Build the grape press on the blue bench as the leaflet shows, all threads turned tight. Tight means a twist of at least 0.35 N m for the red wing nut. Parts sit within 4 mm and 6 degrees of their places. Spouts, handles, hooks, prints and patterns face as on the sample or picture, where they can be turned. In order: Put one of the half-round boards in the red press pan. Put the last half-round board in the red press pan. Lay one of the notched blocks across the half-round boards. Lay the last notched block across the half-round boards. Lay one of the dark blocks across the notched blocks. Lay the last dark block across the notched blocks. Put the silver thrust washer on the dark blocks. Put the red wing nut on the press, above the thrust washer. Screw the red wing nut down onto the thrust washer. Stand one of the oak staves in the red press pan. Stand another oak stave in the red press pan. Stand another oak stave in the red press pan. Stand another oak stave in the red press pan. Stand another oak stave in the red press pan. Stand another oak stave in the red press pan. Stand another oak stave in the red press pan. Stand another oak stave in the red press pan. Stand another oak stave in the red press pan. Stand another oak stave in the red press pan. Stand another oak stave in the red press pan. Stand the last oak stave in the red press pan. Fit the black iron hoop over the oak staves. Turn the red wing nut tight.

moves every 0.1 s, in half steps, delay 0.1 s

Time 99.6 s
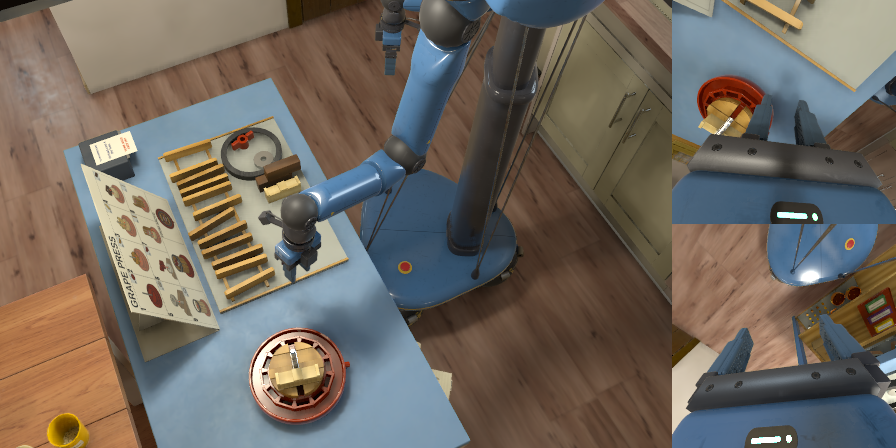C559 R535868607500600500492500400094e614798601 L471852431492599492576511563034e534814484

L465534607501572496500
L467534605502572494500
L468536606504572493500
L467536605505574491500
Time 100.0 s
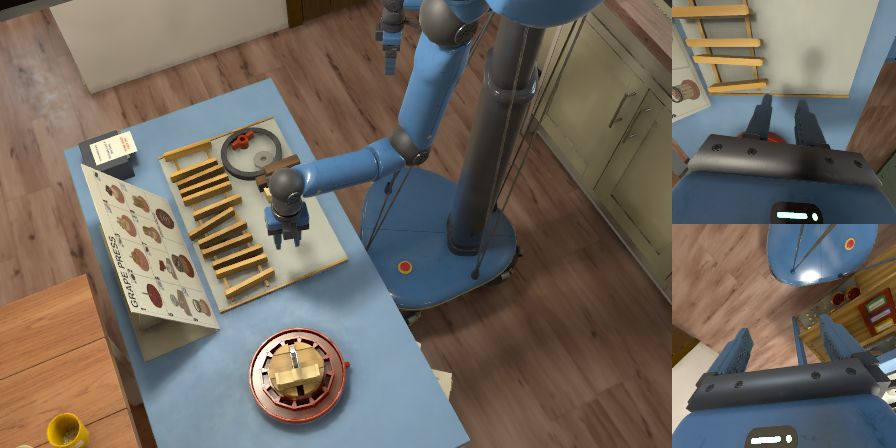C559 R535868607500600500492500400094e614798601 L464860455493600496599507514034e538816491

L466534602508574491500
L468532601509576489500
L468532601510578488500
L469532596510576488500
